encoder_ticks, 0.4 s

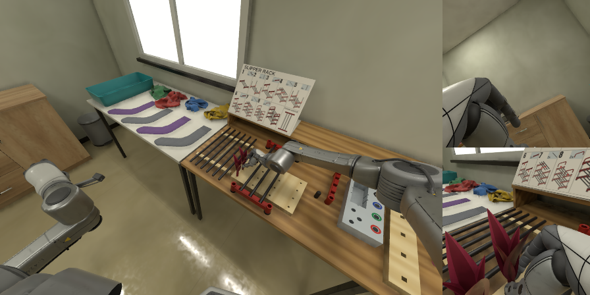R joints 66 33 -85 67 -119 18 -108, 705 28 68, -4 56 -83, 100 8 1, 0, tips 17 40 134, 18 63 135, 7 47 76, -11 43 67. L joints -29 50 2 130 -38 -89 97, 353 638 261, 34 64 -68, -15 -68 -72, 14, tips 15 -29 134, 17 -72 135, 7 -47 80, -11 -44 71. Torso joints 746. Base. Camera 135 20 710, 71 16 -69, 22 -98 0
2801,2424,1080,2816,694,2258,824,0,17,40,134,18,63,135,7,47,76,-11,43,67,1715,2617,2066,3532,1615,1034,3155,14,15,-29,134,17,-72,135,7,-47,80,-11,-44,71,746,0,0,2048

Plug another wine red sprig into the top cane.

2822,2449,1080,2844,728,2265,816,1,18,51,131,19,53,132,7,47,72,-11,44,63,1715,2617,2066,3532,1615,1034,3155,14,15,-29,134,17,-72,135,7,-47,80,-11,-43,70,746,0,0,2048
